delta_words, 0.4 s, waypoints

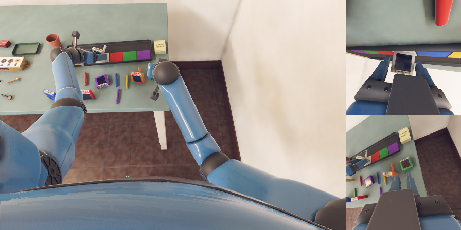R -62 586 505, -19 71 68, 97 24 2, 20. L -386 691 701, 29 64 71, -93 0 38, 70. Camera 733, 0 89 45, 100 0 0

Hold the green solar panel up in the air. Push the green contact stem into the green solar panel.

R left 10 down 40 away 30 tipaway 4 ccw 3 tipright 6 open 40 L left 10 up 35 near 20 cw 4 tipleft 2
